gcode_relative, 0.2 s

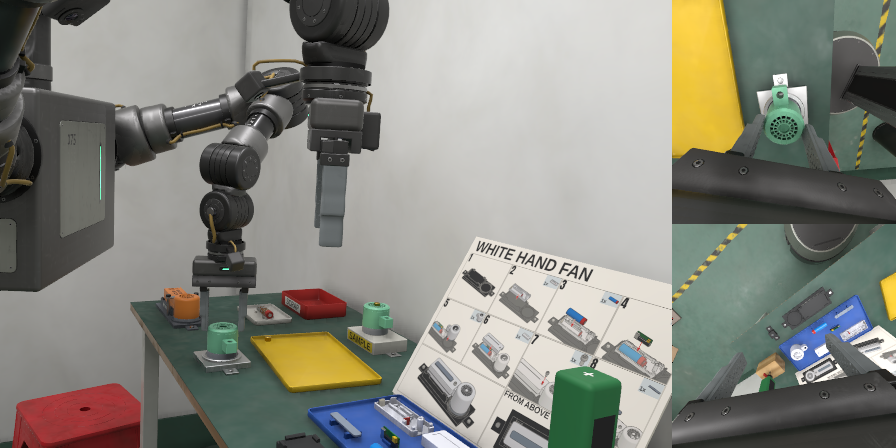R 494 -394 331, 0 0 -100, 0 100 0, 110. L 347 96 74, 0 0 -100, -100 -6 0, 53. Camera 454 -1014 414, 8 99 -13, 100 -7 6

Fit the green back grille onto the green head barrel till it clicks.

T2 G91 G1 X-0.3 Y0.0 Z10.6 A0.0 B0.0 C0.0 S42.7
